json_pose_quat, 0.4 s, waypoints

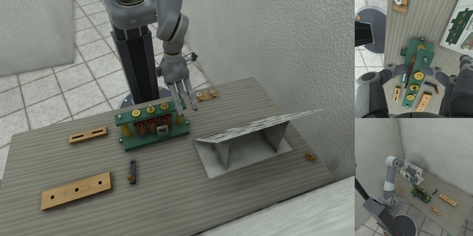R 511 -3 220, -1 0 -100, 100 5 -1, 30, tips 0 -28 158, 30 115 165, 0 25 160, -30 111 168. Base. Camera 976 -217 781, -50 25 -83, 45 89 0
{"arm": {"position": [0.511, -0.003, 0.220], "rotation": [0.004, -0.688, -0.726, 0.002], "gripper": 0.030, "thumb": [0.000, -0.028, 0.158], "index": [0.030, 0.115, 0.165], "middle": [0.000, 0.025, 0.160], "ring": [-0.030, 0.111, 0.168]}, "base": [0.000, 0.000, 0.000]}

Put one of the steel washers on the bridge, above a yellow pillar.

{"arm": {"position": [0.472, 0.087, 0.189], "rotation": [0.002, -0.522, -0.853, 0.003], "gripper": 0.029, "index": [0.030, 0.124, 0.157], "ring": [-0.030, 0.120, 0.161]}}
